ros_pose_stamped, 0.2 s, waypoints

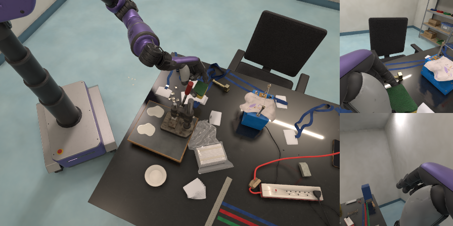R 632 -15 494, 24 84 -48, 90 -1 43, 168, tips 26 -19 216, 37 182 218, 7 183 219, -22 184 213, -49 181 180. L 514 853 162, 58 28 -76, 48 -87 4, 51, tips 26 -26 218, 26 -131 220, 11 -76 126, -17 -71 112, -37 -69 101. Camera 1115 429 1169, -45 18 -88, 38 93 0
right_pose: {position: {x: 0.6322, y: -0.0155, z: 0.4940}, orientation: {x: -0.533, y: -0.675, z: -0.471, w: 0.195}}
right_gripper: {position: 0.1680}
right_thumb: {thumb_x: 0.0262, thumb_y: -0.0185, thumb_z: 0.2162}
right_index: {index_x: 0.0369, index_y: 0.1824, index_z: 0.2183}
right_middle: {middle_x: 0.0070, middle_y: 0.1831, middle_z: 0.2193}
right_ring: {ring_x: -0.0219, ring_y: 0.1838, ring_z: 0.2128}
right_little: {little_x: -0.0491, little_y: 0.1807, little_z: 0.1800}
left_pose: {position: {x: 0.5139, y: 0.8525, z: 0.1624}, orientation: {x: -0.906, y: -0.241, z: -0.340, w: 0.066}}
left_gripper: {position: 0.0510}
left_thumb: {thumb_x: 0.0260, thumb_y: -0.0262, thumb_z: 0.2180}
left_index: {index_x: 0.0263, index_y: -0.1307, index_z: 0.2196}
left_middle: {middle_x: 0.0112, middle_y: -0.0762, middle_z: 0.1259}
left_ring: {ring_x: -0.0171, ring_y: -0.0711, ring_z: 0.1117}
left_little: {little_x: -0.0371, little_y: -0.0686, little_z: 0.1011}

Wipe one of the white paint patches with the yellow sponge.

right_pose: {position: {x: 0.6324, y: -0.0158, z: 0.4938}, orientation: {x: -0.534, y: -0.675, z: -0.471, w: 0.194}}
left_pose: {position: {x: 0.4941, y: 0.8099, z: 0.1727}, orientation: {x: -0.907, y: -0.244, z: -0.338, w: 0.061}}
left_gripper: {position: 0.0357}
left_thumb: {thumb_x: 0.0264, thumb_y: -0.0301, thumb_z: 0.2178}
left_index: {index_x: 0.0266, index_y: -0.1278, index_z: 0.2193}
left_middle: {middle_x: 0.0112, middle_y: -0.0763, middle_z: 0.1263}
left_ring: {ring_x: -0.0171, ring_y: -0.0712, ring_z: 0.1128}
left_little: {little_x: -0.0365, little_y: -0.0686, little_z: 0.1012}
